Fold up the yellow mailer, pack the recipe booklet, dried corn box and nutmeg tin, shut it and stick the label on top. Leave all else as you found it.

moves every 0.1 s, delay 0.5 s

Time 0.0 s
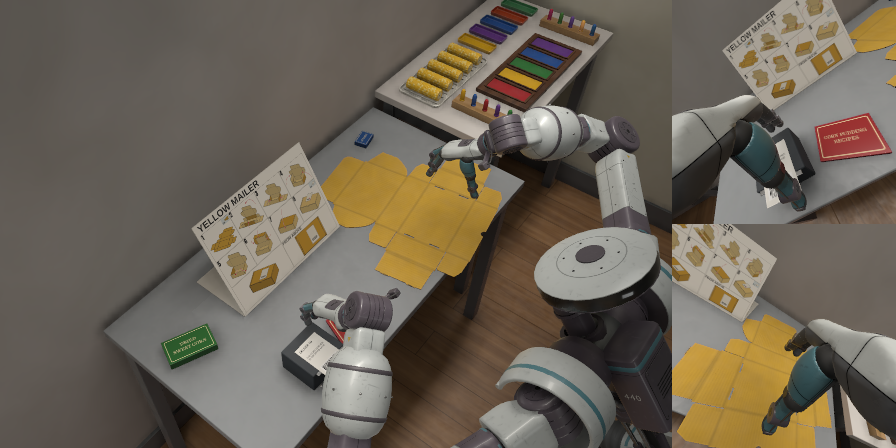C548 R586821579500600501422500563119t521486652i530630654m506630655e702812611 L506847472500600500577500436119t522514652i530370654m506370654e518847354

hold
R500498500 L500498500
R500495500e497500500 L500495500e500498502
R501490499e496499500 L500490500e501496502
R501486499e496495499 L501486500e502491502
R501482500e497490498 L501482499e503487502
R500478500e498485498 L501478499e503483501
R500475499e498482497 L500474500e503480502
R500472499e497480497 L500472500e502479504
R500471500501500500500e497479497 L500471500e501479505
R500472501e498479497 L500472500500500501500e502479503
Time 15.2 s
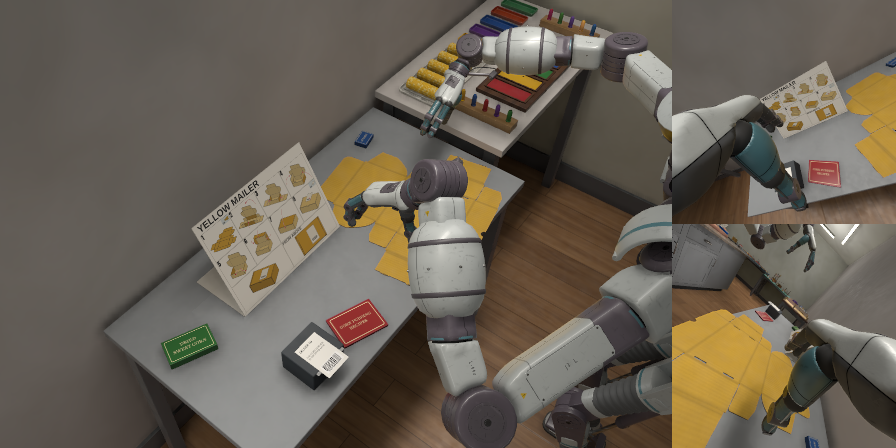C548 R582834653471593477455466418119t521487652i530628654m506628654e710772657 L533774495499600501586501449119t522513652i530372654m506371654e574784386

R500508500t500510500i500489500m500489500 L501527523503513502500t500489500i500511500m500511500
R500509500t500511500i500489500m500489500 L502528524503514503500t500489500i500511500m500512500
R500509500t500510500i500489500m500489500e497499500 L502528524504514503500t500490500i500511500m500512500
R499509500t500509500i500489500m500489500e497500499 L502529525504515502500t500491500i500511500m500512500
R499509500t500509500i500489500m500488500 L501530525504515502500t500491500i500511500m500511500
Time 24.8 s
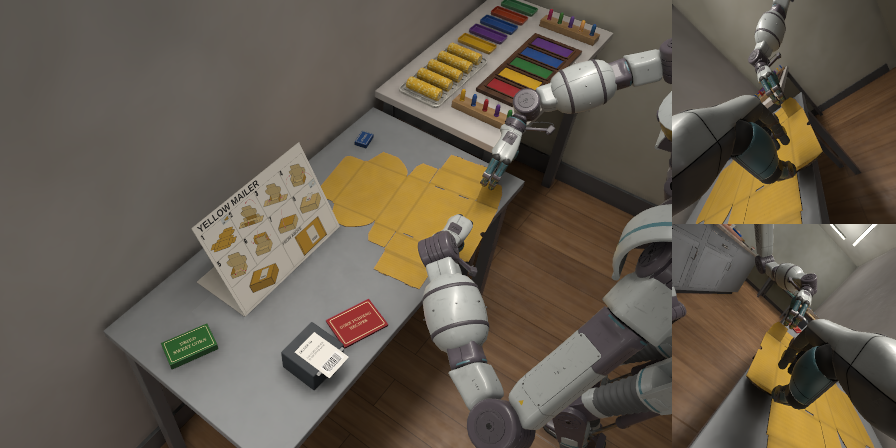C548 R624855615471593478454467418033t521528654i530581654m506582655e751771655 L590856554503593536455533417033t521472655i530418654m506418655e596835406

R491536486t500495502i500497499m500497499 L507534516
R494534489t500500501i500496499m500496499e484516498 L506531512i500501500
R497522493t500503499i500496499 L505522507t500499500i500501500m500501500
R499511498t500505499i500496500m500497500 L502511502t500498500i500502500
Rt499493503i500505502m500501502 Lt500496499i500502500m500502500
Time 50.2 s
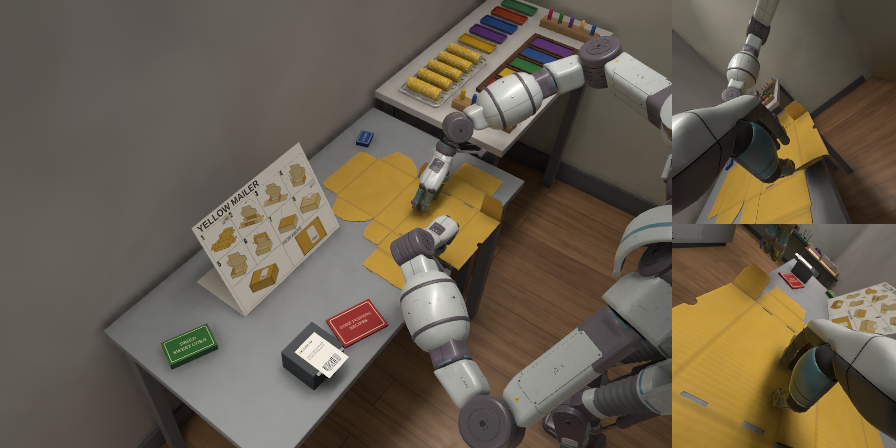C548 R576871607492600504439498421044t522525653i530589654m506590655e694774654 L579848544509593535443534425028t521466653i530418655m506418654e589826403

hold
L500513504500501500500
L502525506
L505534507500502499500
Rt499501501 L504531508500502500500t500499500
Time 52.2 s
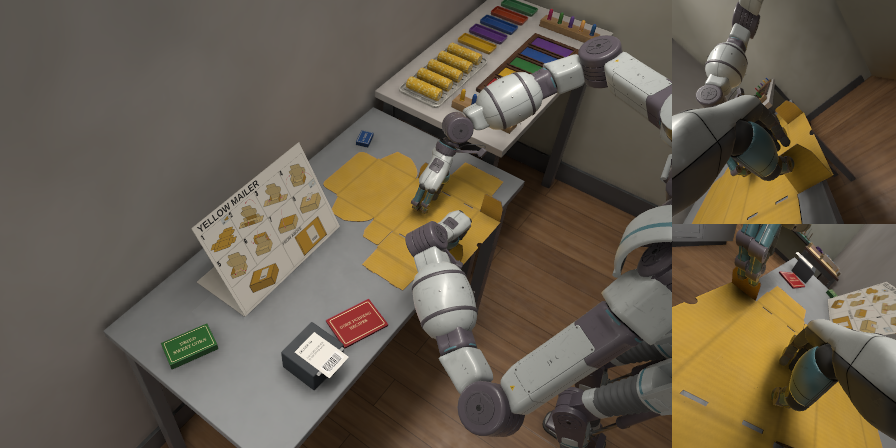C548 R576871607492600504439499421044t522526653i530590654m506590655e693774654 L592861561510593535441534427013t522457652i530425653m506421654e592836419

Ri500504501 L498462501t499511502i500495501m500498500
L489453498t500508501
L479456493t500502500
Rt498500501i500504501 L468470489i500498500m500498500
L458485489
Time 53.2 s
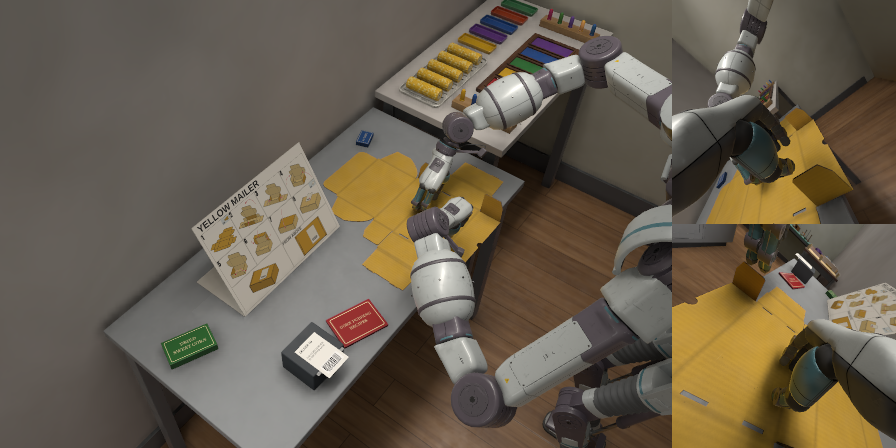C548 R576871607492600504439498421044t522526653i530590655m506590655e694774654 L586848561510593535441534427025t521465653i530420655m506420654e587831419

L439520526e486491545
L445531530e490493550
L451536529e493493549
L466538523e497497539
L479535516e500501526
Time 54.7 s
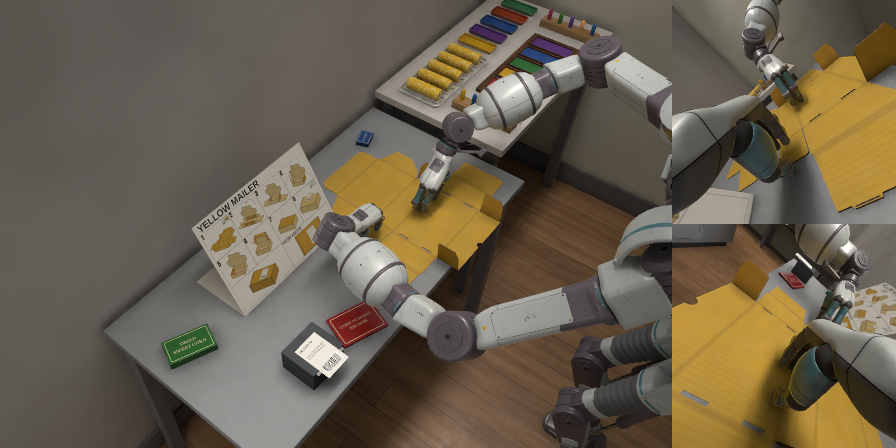C548 R576871607492600504439498421044t522526653i530590655m506590655e694774654 L531871576511593536441535427027t521466653i530418655m506418654e577824456

L500492504t501495499
L500491504t501494499
Ri500503501 Lt501492499
L499499503
Rt498499500 Lt501491498
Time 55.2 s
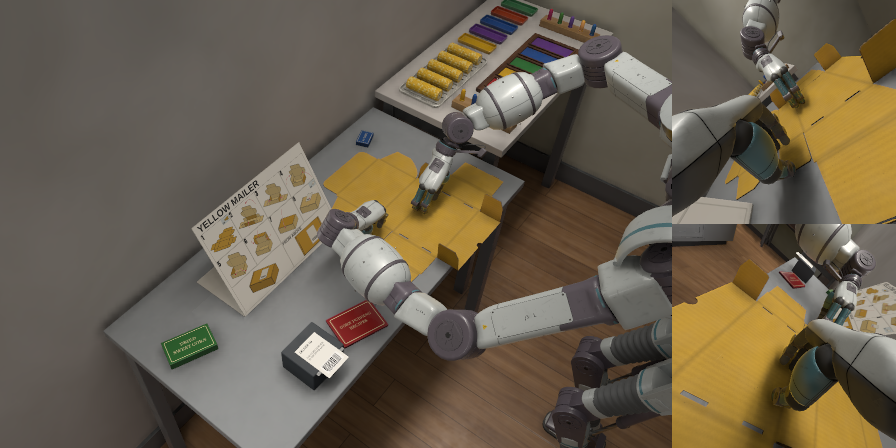C548 R576871607492600505439499421045t522526653i530592654m506590655e693774654 L533870578510593535441534427031t521470654i530418655m506418654e577824457

hold
Lt501491498
L501499504t501491498
L502493506t501491498
Ri500503501 L504487509t502490498
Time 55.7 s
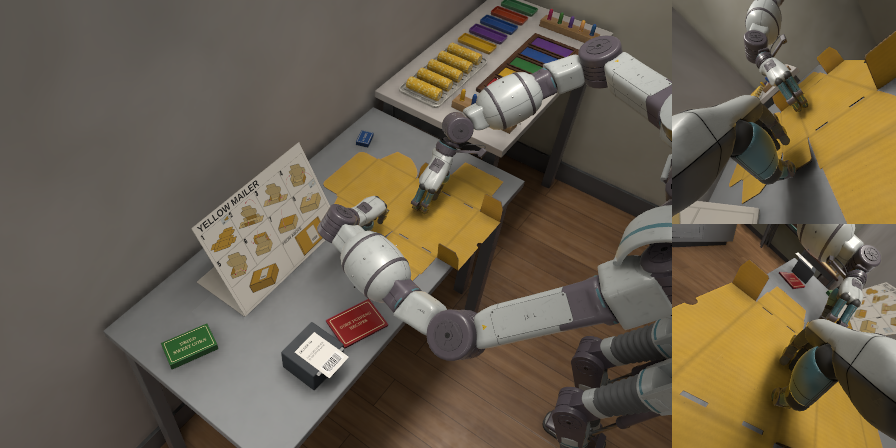C548 R576871607492600504439498421045t521525654i530591655m506590655e694774654 L533866579510593535441534427030t521469654i530418655m506418654e577824456

L506483511
L509483515
Ri500503500 L512485519t501492499i500501500e498496505
Rt498500500 L515489522t501497500i500502500
L517494524t501496499i500504499m500501500
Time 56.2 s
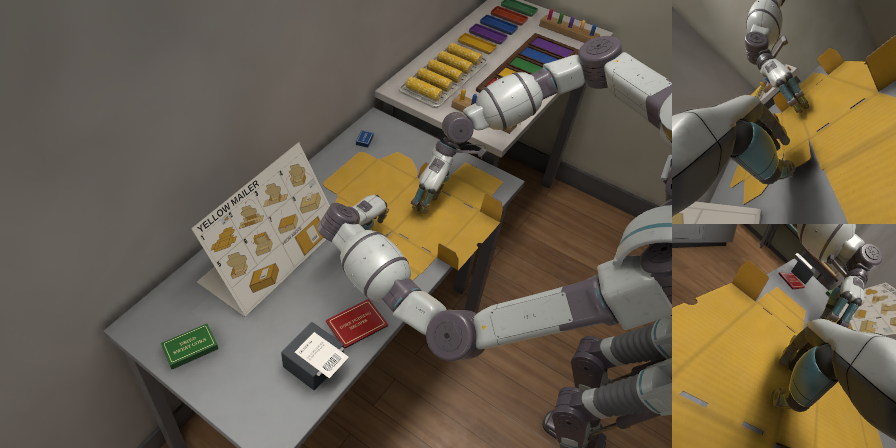C548 R576871607492600504439498421045t521525653i530591655m506590655e694774654 L534864579510593535441534427029t521468653i530418655m506418654e576823456

Rt498500500 L517501526
L514504527t501498499i500503499
Rt499500500i500501500 L512513526t500499500m500501500
Rt500504500i500498500m500498500 L510523523
Rt501507499i500495499m500497499 L509531519t499499500i500502499m500502499
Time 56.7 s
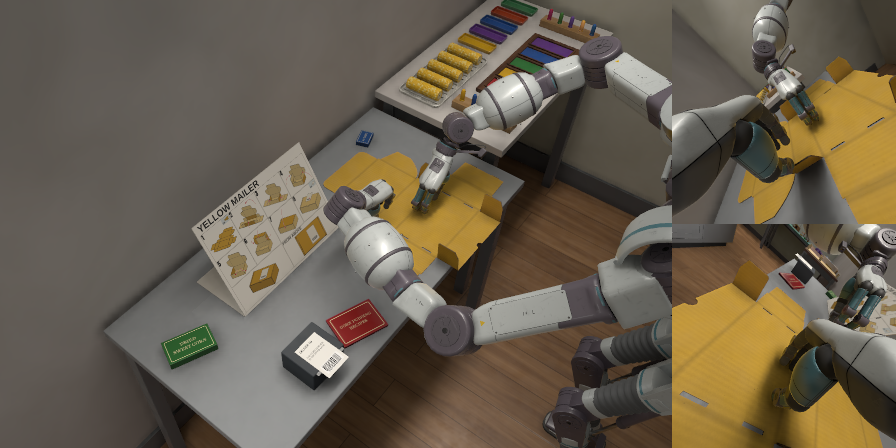C548 R576871607492600504439498421045t521525653i530591654m506590655e694774654 L539854586510593535441534427023t521462653i530420655m506418654e575821459

Rt501509499i500494499 L507534515t499500500i500501500
L505530510t500499500m500501500
L502522505t500499500i500501500m500501500e504504503
Rt500507500i500496500 L500505503t501498500i500502500
L501487502t501497500i500503500m500502500
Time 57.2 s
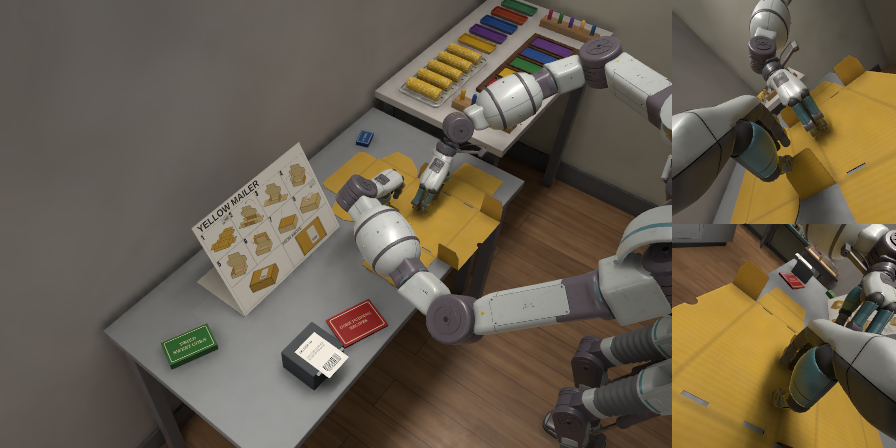C548 R576871607492600504439498421045t521525653i530591654m506590654e694774654 L547859598511593535441534427017t522459652i530423654m506420654e579824468

Ri500497500 L501473501t500498500i500502500
Rt500506500 L499466500t499507502i500495501m500499501
Rt500505500i500498500m500501500 L497465499t499509502m500497501
Rt500503500i500499500 L495470498i500494501
L495481498t500503500
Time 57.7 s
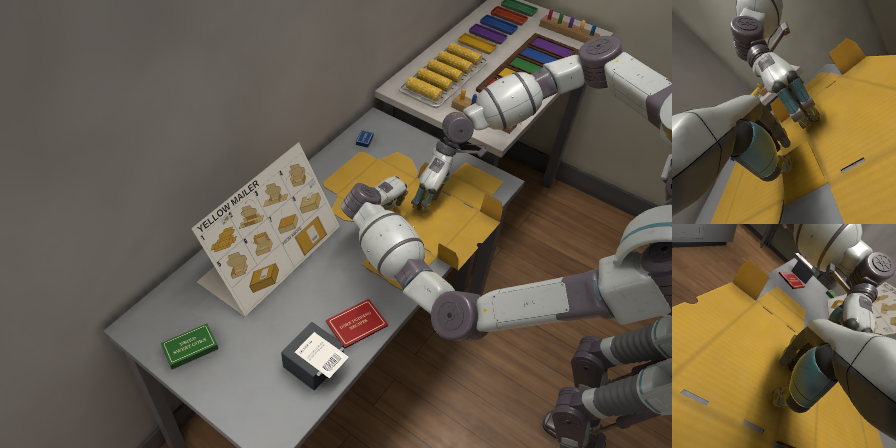C548 R576871607492600504439498421042t522526653i530589654m506588654e694774654 L549867601510593536441535427014t522457651i530425653m506422654e580825470

Rt500502500m500501500
Ri500500501
hold
Rt500504500i500499500 L498502502
hold
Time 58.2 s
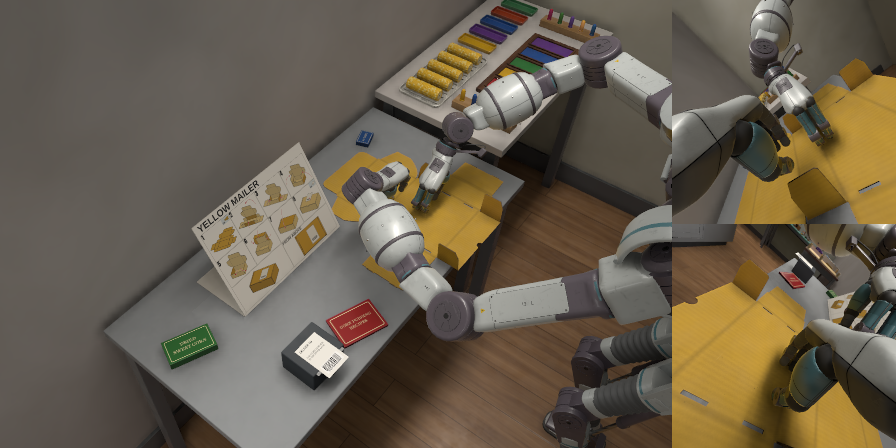C548 R576871607492600504439498421042t522526653i530589654m506588654e694774654 L549850600510593536441534427023t521464653i530421655m506420655e576821467

hold
L498504502
Rt500505500
Rt500506500i500498500m500499500
hold
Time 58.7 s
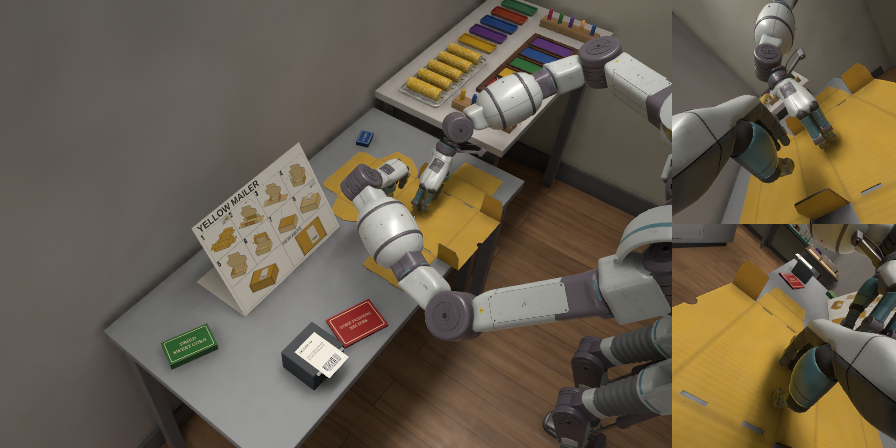C548 R576871607492600504439498421043t522525653i530589654m506589654e694774654 L549849600510593536441535427024t521464653i530420655m506420655e576821467

hold
Rt500505500
Rt500504500i500499500m500501500e507520497
Re511530496
Rt500503500e514535494
Re513536493
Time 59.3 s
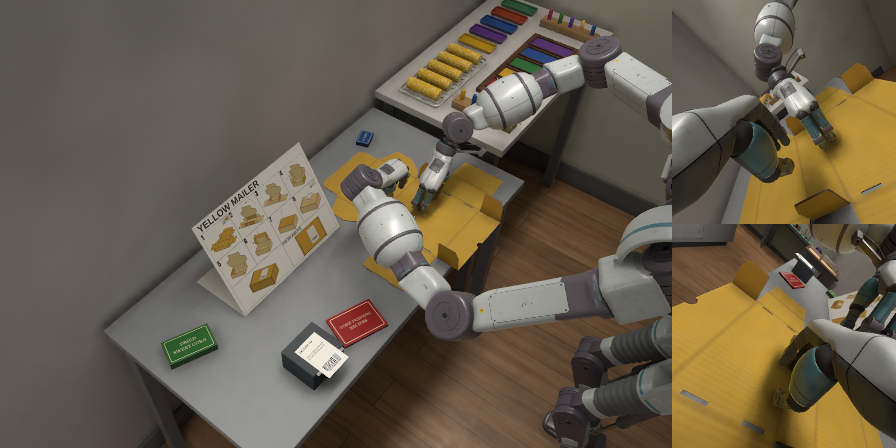C548 R576871607492600504439498421042t522526653i530589654m506588654e694774654 L549849600510593536441535427024t521464653i530420655m506420655e576821467

Re513536492
Re512536491
Rt500504500e512535490
R501518500e511535489
Re511535488
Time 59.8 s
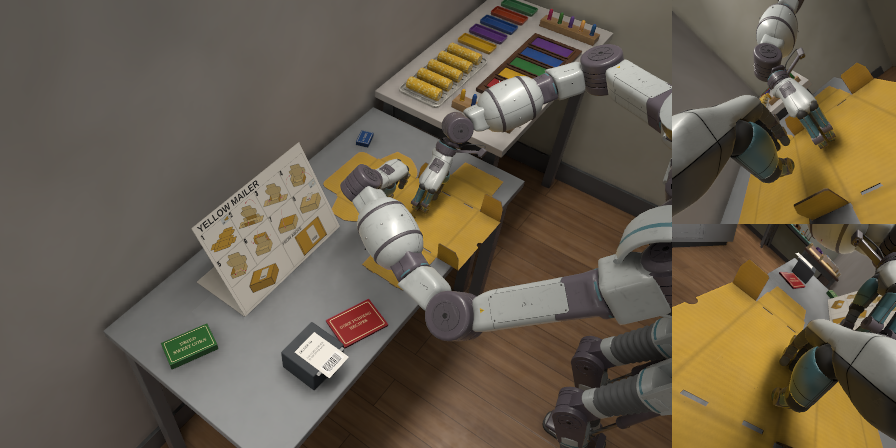C548 R576871607492600504439498421043t522526653i530589654m506589654e697783653 L549849600510593536441535427024t521464653i530420655m506420655e576821467

Re510536487
Re510536485 L498502501
Re509536484
Re508535483
Re508535481
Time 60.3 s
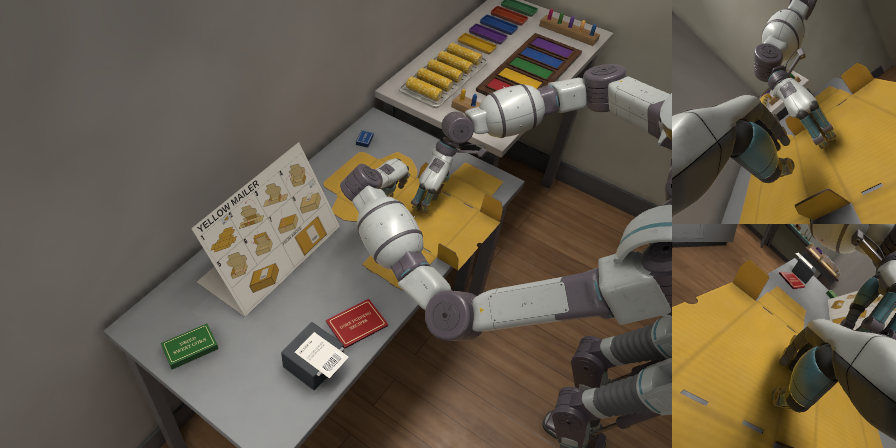C548 R576871607492600504439498421043t522526653i530589654m506589654e702796649 L549850600511593536441535427024t521464653i530420655m506420655e576821467

R501519500e507536480
Re506536478
R501519499e505537477
Re504531479
hold
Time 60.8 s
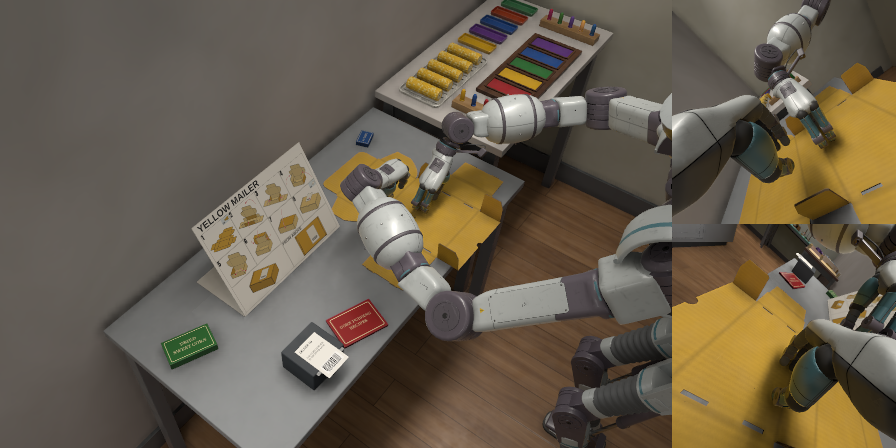C548 R576871607492600504439498421042t522526653i530589654m506589654e704810643 L549849600511593536441535427024t521464653i530420655m506420655e576821467

R501519500
hold
hold
R501513499 L493503492489501500500t500501500i500499500
R502507499 L487503481477502500500m500499500e480467509
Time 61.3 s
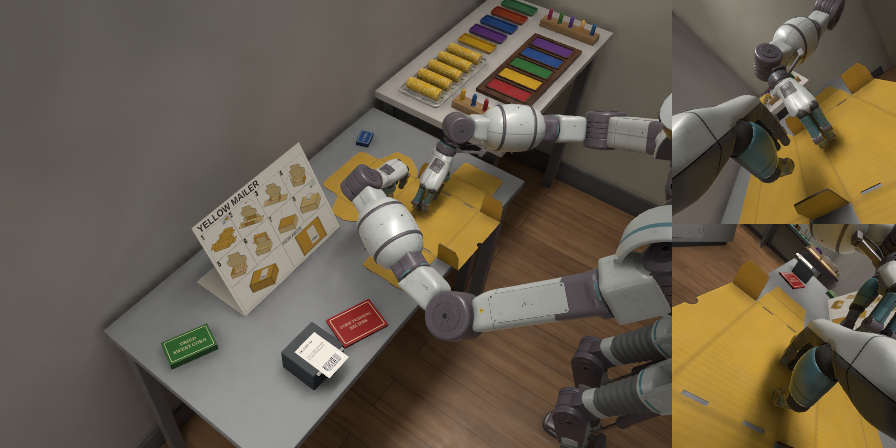C548 R576871607491600504439498421042t521526653i529589654m506589654e705822635 L549849600511593536441535427024t521464653i530420655m506420655e576821467

R502501499 L481500475470503500500i500499500
R504495497t501505500i500498500m500498500 L482503475470503499500
R511492492t501505499i500497500 L487508483476503496500
R519491488499502500500t500498501i500500501m500500501 L491516492483502494500
R524495484 L493530500489501493500
R524497484500502500500m500501501 L494538504493500493500t500499500i500502500m500502500
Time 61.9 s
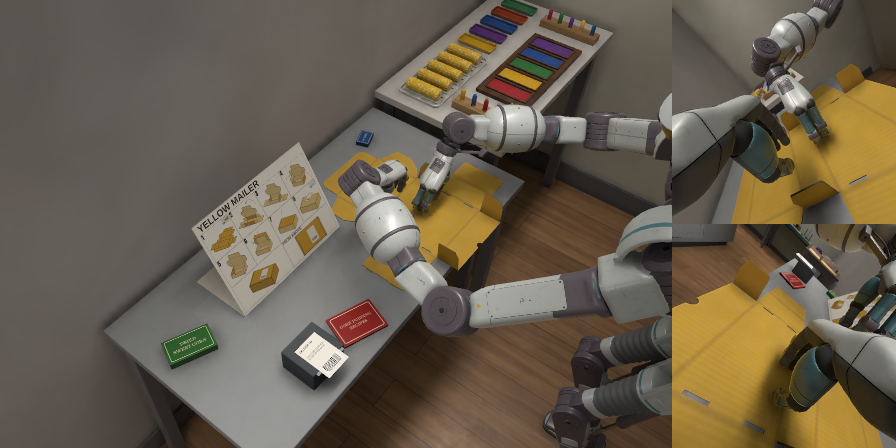C548 R577871607491600504439498421041t520527653i530589654m506589654e706822635 L546850594511598517440520423025t521465653i530419655m506419655e570811470

R516502489t500499500 L496531504496500496500t500496500i500505500m500505500
R507506496 L498517503498500499500i500505500m500505500
R501512499 L499507501i500505500m500506500
R501517499 L500505500t500497501i500505500m500506500
R501518499 L501503500t500497501i500505500m500506500
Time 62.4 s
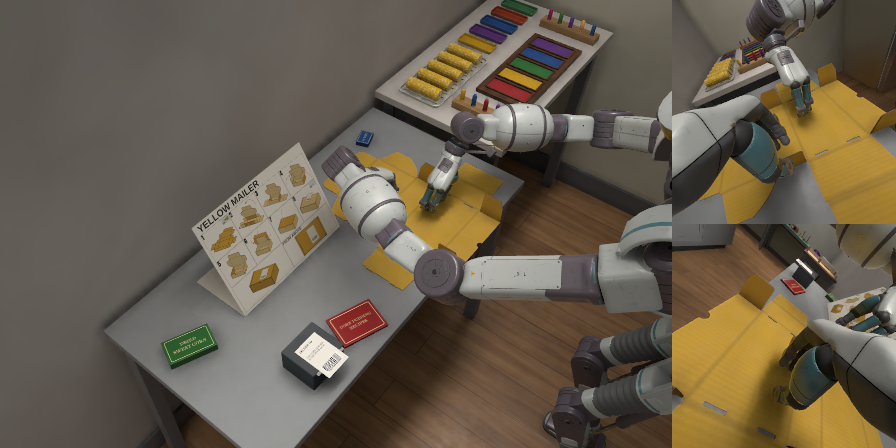C548 R583868603491600503438497422039t521529653i530588655m506588654e712821637 L541856587519597486437501422026t521465653i530419655m506419655e570803484

R501516500 L501502501t500496500i500506500m500506500
R501517500 L501504501t500494500i500506500m500506500
L500504502t500494500i500506500m500506500
R501517501i501501500 Lt500495500i500506500
L498502502t500495499i500504499m500502499
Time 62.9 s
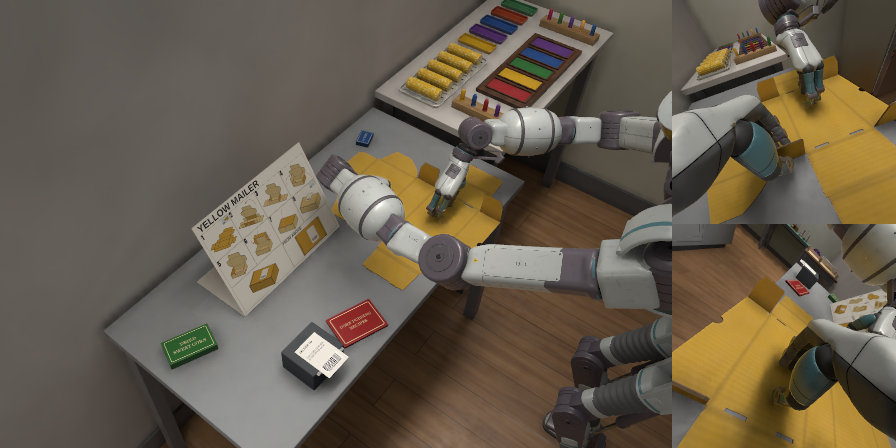C548 R587871600491600503437497422040t521527653i530588655m506589655e717822636 L539865588523596482437500422015t521461653i530425655m506426655e573802492

Rt501501501 Lt501484494i500510496m500505497
Lt503473488i499515492m500509494
Rt502501501 Lt503471487i499518491m500510494
L498501502t503471487i499519491m501512494
Rt502500500 Lt503472489
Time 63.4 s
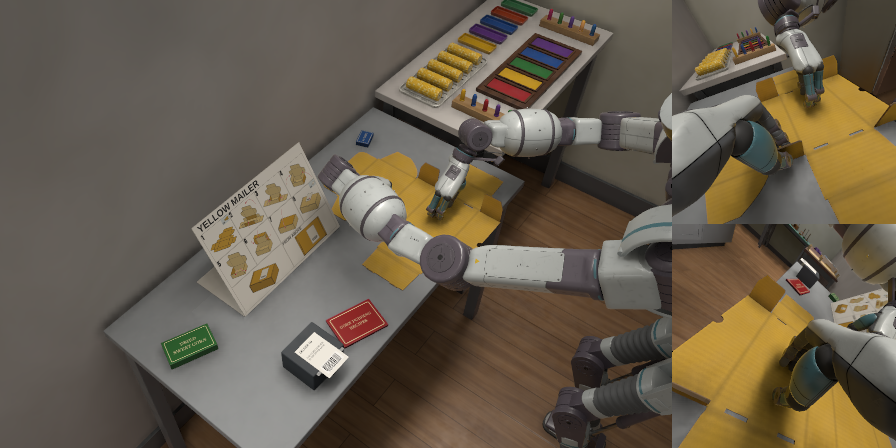C548 R587871600491600504437497422041t521527653i529588655m506589655e716822636 L540865588522596482437500422001t521455654i530434655m506434656e573802492

L498500501500500501500
L502498498504500505500t503471488i495518492
L507495494509500511500e490518452
L511493490513500515500e490522436
L513493488515500518500
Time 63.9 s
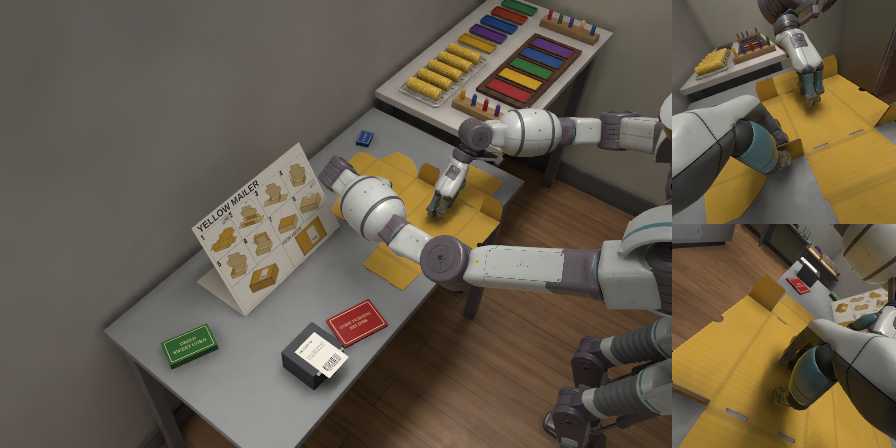C548 R587871600492600504437498423040t521528653i530589654m506589655e716822636 L541866588522596482437500422000t522452653i532435654m506434654e573803492

Rt502500501i500499500 L515495487517500520500
L517497486518501522500
L519499485519501522500
L519502484519501522500
L520506484519500522500
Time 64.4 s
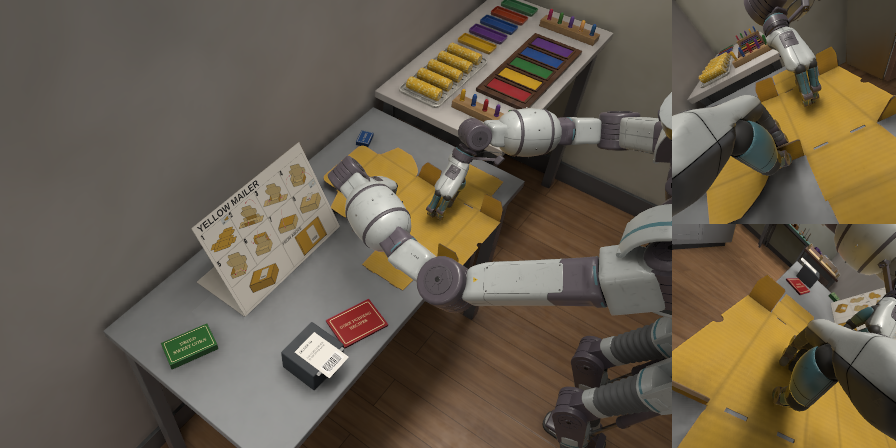C548 R587871600491600504437498422040t521528653i530589654m506589655e716822636 L543864586506600495438500422000t520453653i528436654m506435655e570811469

L520511484519500522500
L522518483518501522500
L521524483517501520500t505479492i501513494m500507496
Rt503499501 L517525486512501514500t502494498i501504498m500502499
L510521491506500508500t501500500i500499500m500500501
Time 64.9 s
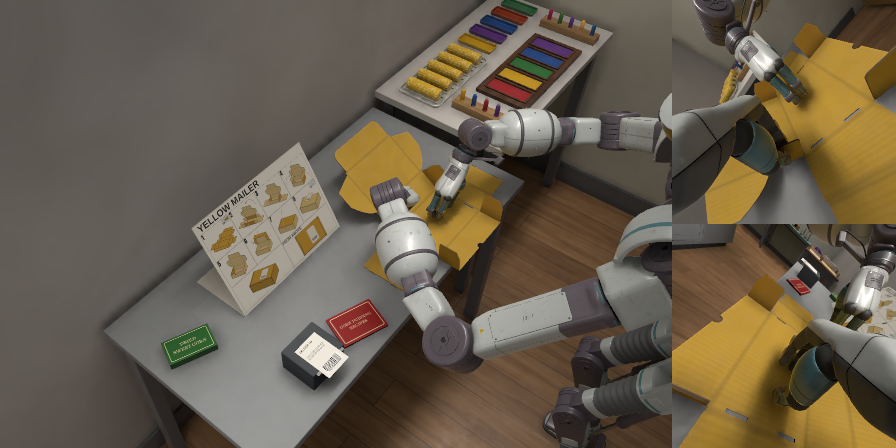C548 R587871600492600504437498422040t521528653i530589654m506589655e716822636 L550862580468591525438500422000t519453653i527435654m506435654e576822438

L503513498502500504500t501501500m500499500
hold
Ri500498501 L500504500t501500500i500499500
L503501497500500500500t501502500i500497500m500497500
L514499487502500501500t501506500i501492500m500492500
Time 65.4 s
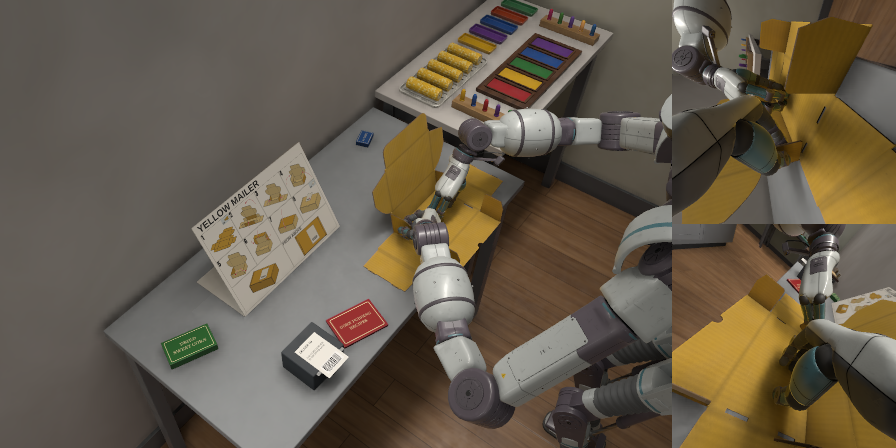C548 R587871600491600504437498422040t520528653i530589654m506589655e716822636 L558867574443567547437501422000t518453653i527435654m506435654e588832419

Ri499499500 L527497476503500503500t502509500i501489500m500488500
Rt503499501 L541496464503500504500t502511500i502487500m500488500
L547494459504500505500t501507501
L545495461504500505500
L537497468504500505500t501495500i501502500m500502500
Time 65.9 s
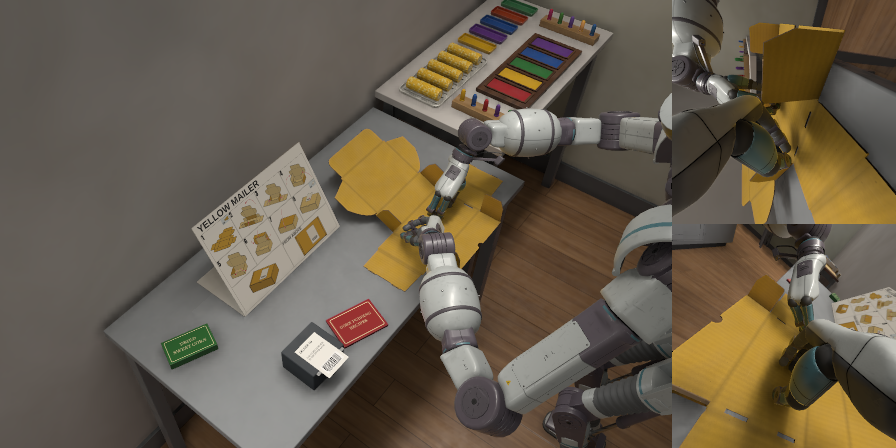C548 R587871600491600504437497422040t521528653i530588655m506589655e716822636 L561869572440564548437500422003t519456653i527432654m506432654e592834414

L522498482503500504500t501491500m500504501
Rt504498500i500499499 L509501493
L501502500501500501500t500495500i500503501m500504501
L500503502501500501500t500495500i500503501m500506500
Lt500495499i500504500m500506499
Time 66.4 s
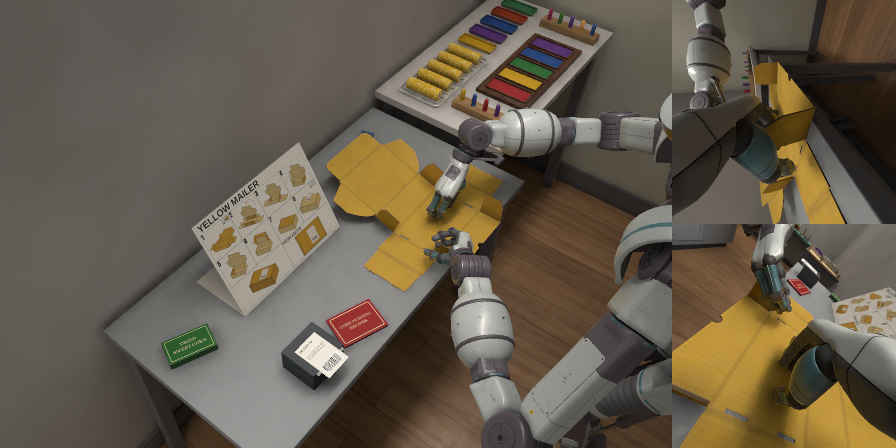C548 R587871600491600504437498422040t521528654i530588655m506589655e716822636 L580866555436556552437500422027t521467654i529419654m506419654e605837396

L500501503500500501500t500495500i500506500m500506500
Rt501501500i500499500m500498499 Lt500495500i500506500m500506500
Rt501505500i500497500m500497499 L500502503i500505500
Rt501507499i500496500 L499502502501500500500t500496500i500507500m500505500
Rt501508499 L499502502t500500499i500506499m500501499
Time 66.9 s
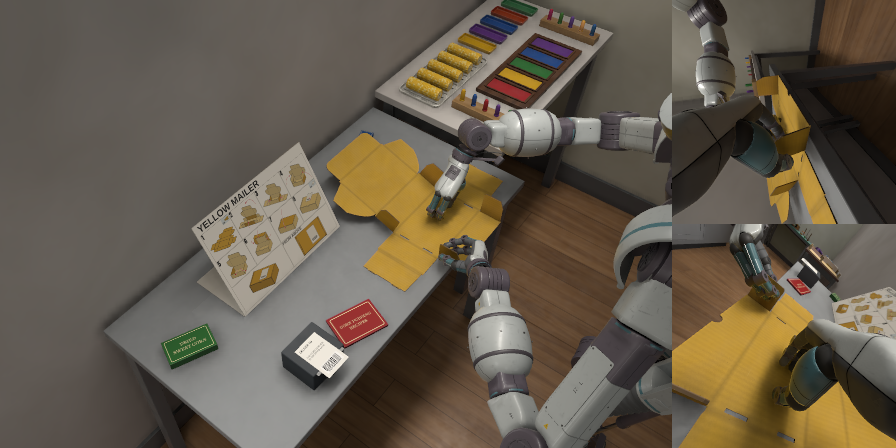C548 R587871600492600504437498422040t521528653i530588654m506589655e716822636 L586865550433551554437500422013t522457654i530423655m506425655e612838389

L499502501500500500500t501488496i500508497m500504498
Rt501506500 Lt502476491i499513494m500507496
Rt501505500i500496500 Lt504468486i499517491m500509495
Rt501504500i500497500 Li499518492m500510495
Rt501503500m500501500 Li500519492
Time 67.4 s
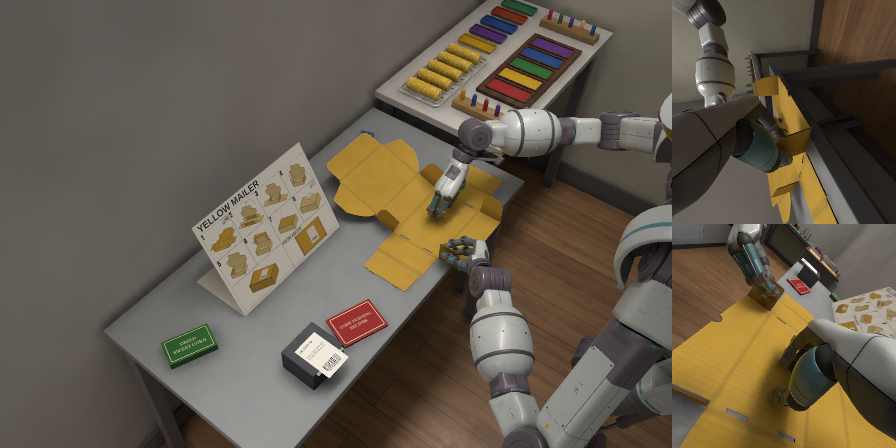C548 R587871600491600504437498422038t521528653i530589654m506586654e716822636 L587865551433550555437501422000t522452654i530431656m506433655e613838390

Rt501502500i500498500 L499501501t504471487m501511495
Rt501501500 L497499503497500496500
Ri500499500m500501500 L494497506492500491500
L490494508488500486500e467490522
L488493510485500482500e462487530
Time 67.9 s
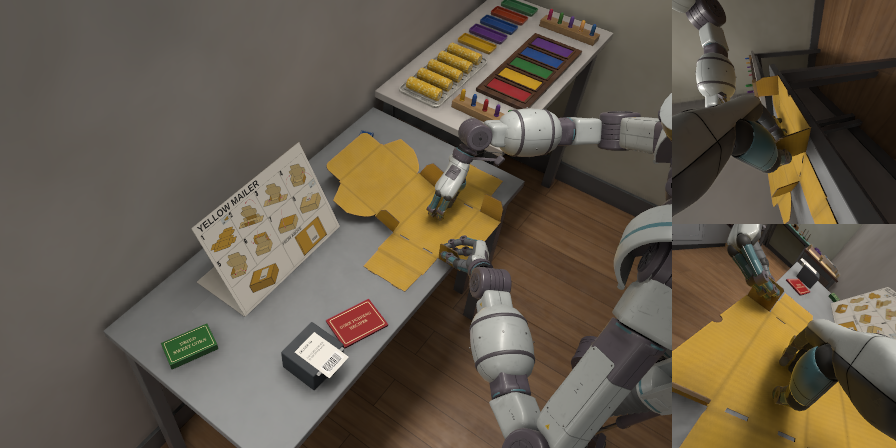C548 R587871600491600504437497422038t521529653i530589655m506586654e717822636 L587865551433550555437500422000t521450653i529432654m505433654e613838390

Rt501503500i500498500 L486493512483500479500
Rt501505500i500497500m500499500 L483493514481499477500
L481494516480499476500
L480496517480500476500
L479499518481500476500
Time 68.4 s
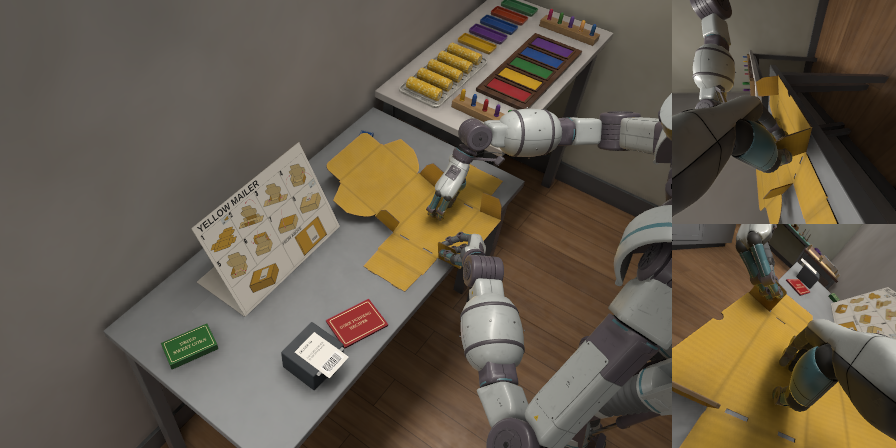C548 R587871600491600504437497422039t521528653i530588654m506588654e716823636 L585864553443568547437500422000t522450653i531432655m505434654e602835397

Rt501503500 L478502519481499476500
Rt501502500i500498500m500501500 L476508520481499476500
L475515521482500478500
Rt501501500i501499500 L478519519485500482500
L484521514490499489500
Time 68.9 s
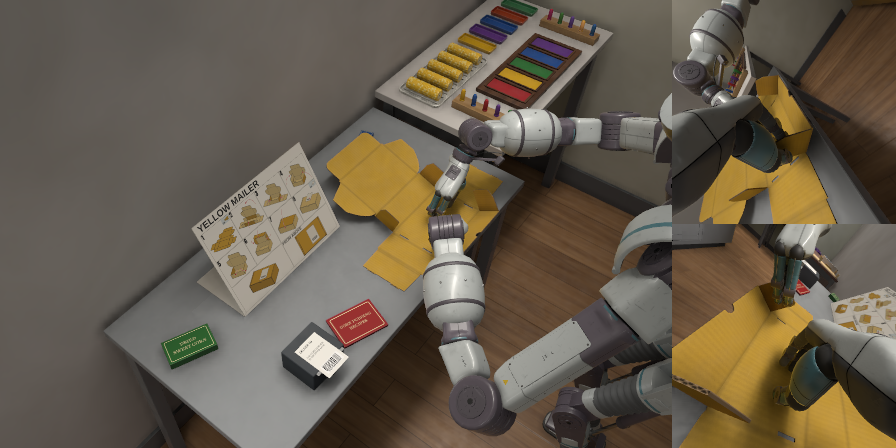C548 R587871600491600504437497422039t521529653i530589655m506587654e716823636 L579863557472593523437500422000t523450653i531432655m505433654e586829415

L490517509495499495500
Rt501502500i500498499 L494511505t501471487m502513493
Rt501504500i500497500m500499500
Rt501505500i500496500
Rt501507500i501494500m500498500 L497505502
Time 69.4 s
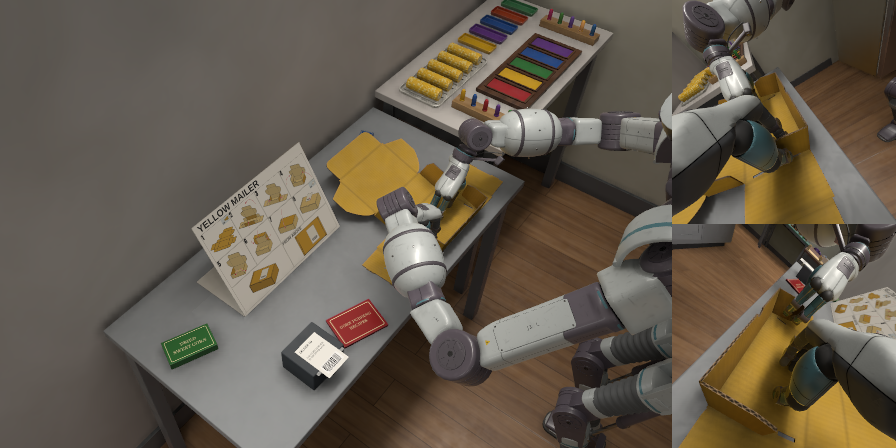C548 R587871600491600504437497422039t521529653i529589655m506588654e717823636 L570869564510599493437501422000t524450653i532433654m505433655e577824445

R501509501t501506500i501496500m500499500
R501497501t501499501i501499500m500501501
R500477504498500498500t501502501i500497500m500498501
R499454509498500496500t501499500m500499500
R500445516496500493500t501512497i500492498m500496498
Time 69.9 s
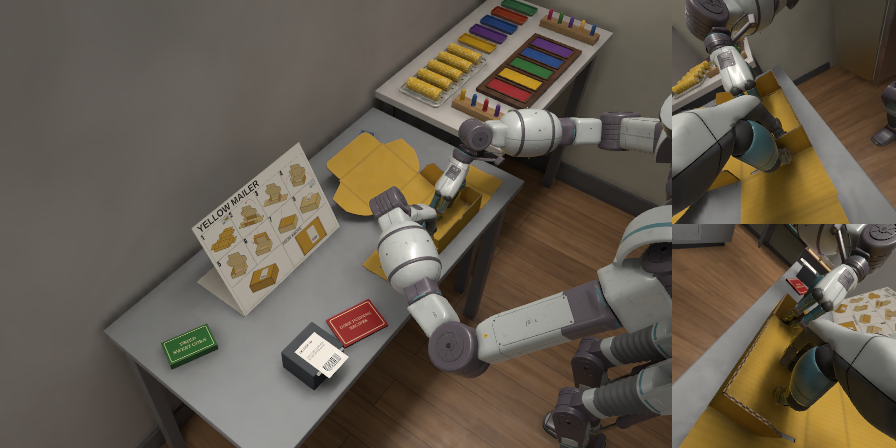C548 R587871600491600504437497422038t521529653i529589655m506587654e717823636 L570870565511599491437500422000t524450653i532433654m507432655e577824447

R501451523494499490500t500502500i500499500m500498500
R495469538492499488500i500499500m500500501 Lt500471487
R486490554491500487500t500507499i500495500m500497500
R478506562490500487500t500499500i500500501m500499500
R475512561491500489500t500504499i500498499m500498499
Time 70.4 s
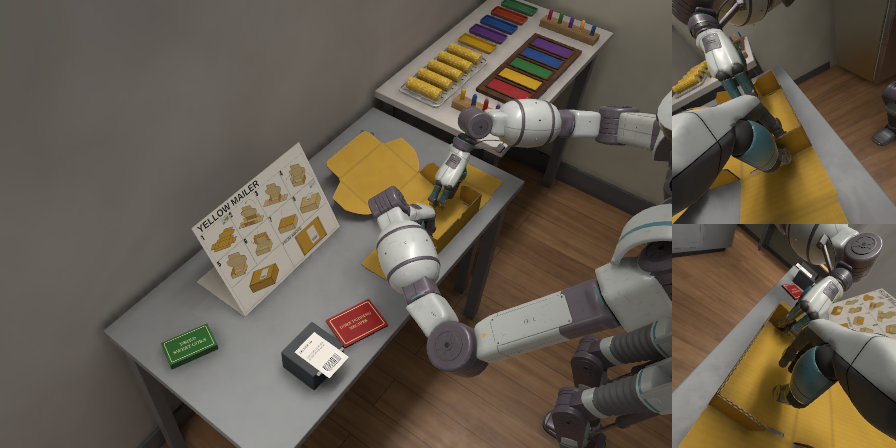C548 R588856603496600501437498422031t522533653i530584654m506584654e714817640 L569870566511599491437500422000t524450653i532433654m507433655e577824447

R481517544494500492500t500496501i500502500m500499500
R491523521t500497501m500501500
R500529504t500498500m500501500
R503533498t500504499i500498500m500499500
R503530497t500503500i500498500m500497500
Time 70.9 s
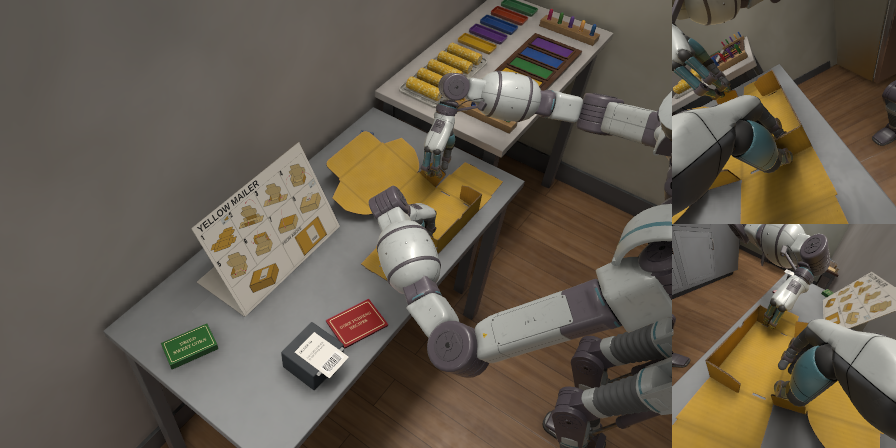C548 R581850628517598485438499422024t522537652i530581655m506582654e695810641 L569870566511599491437500422000t524450653i532433654m507433655e577824447

R502521497t500503501i500497501m500496501
R500510499t500502501i500497501m500496501
R500504499t500503500i500496500m500495500e500498502
Rt500505500i500494500m500494500
R499500500t500505500i500494500m500494500
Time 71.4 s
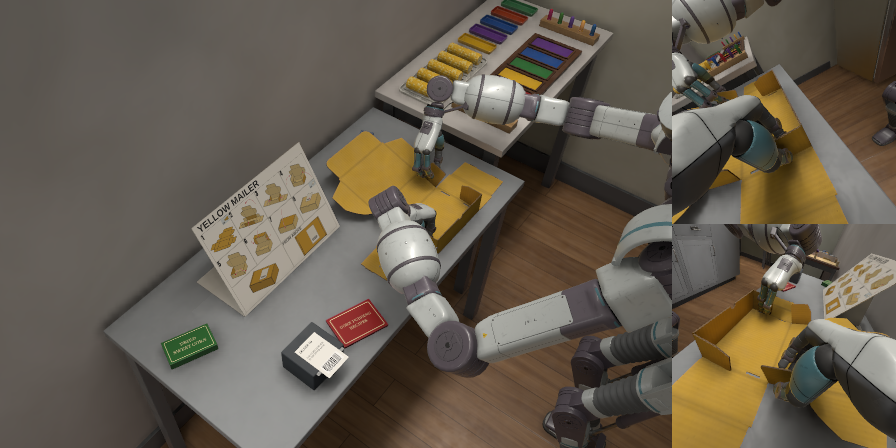C548 R580864632520597484438500422022t522538652i530580654m506581654e690813637 L569870566511599491437500422000t524450653i532433654m507433655e577824447

Ri500495500m500495500
R499501499t500505500i500494500m500494500
Rt500505500i500494500m500494500 Lt499472487m500514492
Rt500505500i500494500m500494500
R499501500t500502499i500497499m500499499
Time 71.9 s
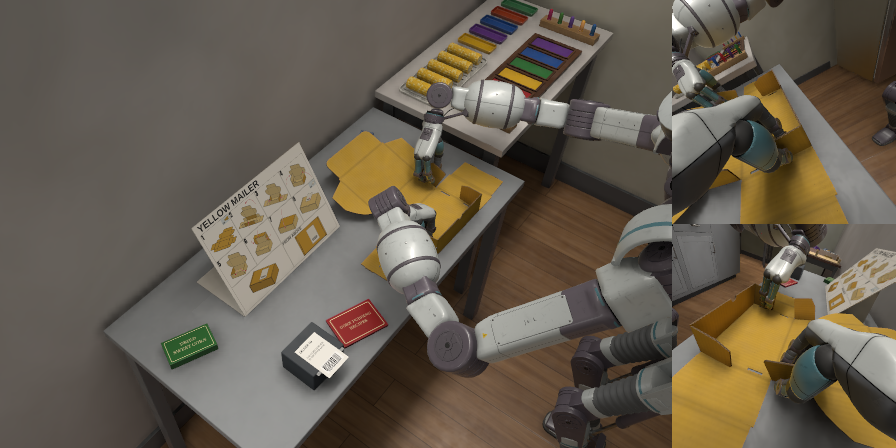C548 R580866632520597484438500422011t522542653i530574655m506574655e691813637 L569870566511599491437500422000t524450653i532433654m507433655e577824447

Rt501513495i500492496m500496497
Rt502524490i499486493m500492495
Rt503529487i499482491m501490494
Rt503527488i499482492m501490495
R501500500501500501500
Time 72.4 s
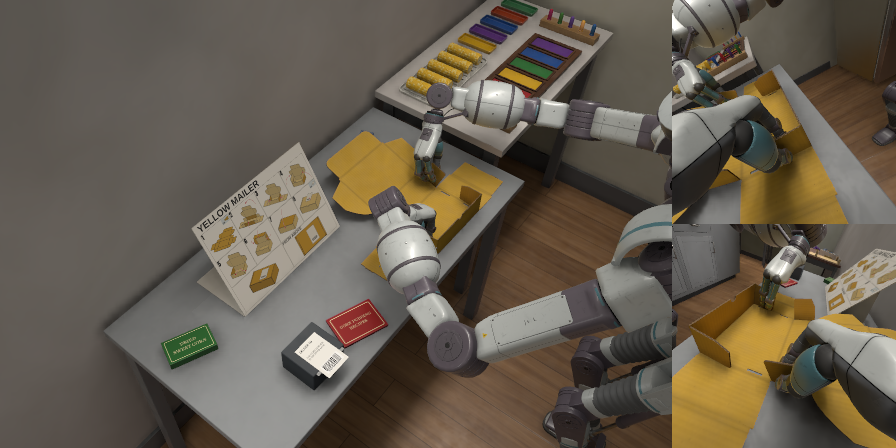C548 R580866631520597484438500422001t522546654i530567655m506568656e690813637 L569870566511599491437500422000t523450653i531433654m507433655e577824447

R504499497505500506500
R507497494509500511500i500481492
R510497492512500515500
R511497490514500517500
R512500488515500518500
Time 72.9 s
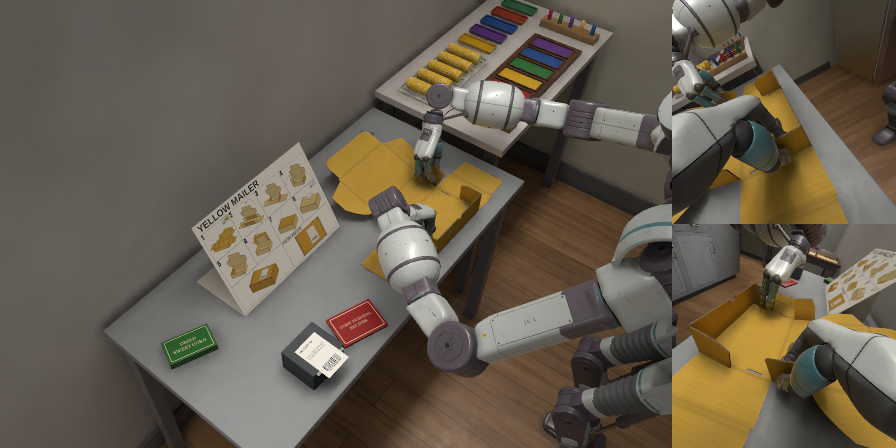C548 R580866631519597484438500422000t522549652i529566654m506567654e691814637 L569870566511599491437500422000t523450653i531433654m507433655e577824447

R512502487515499519500
R513504486516499519500
R513506486516499520500
R513509485516499520500
R512513486516499520500
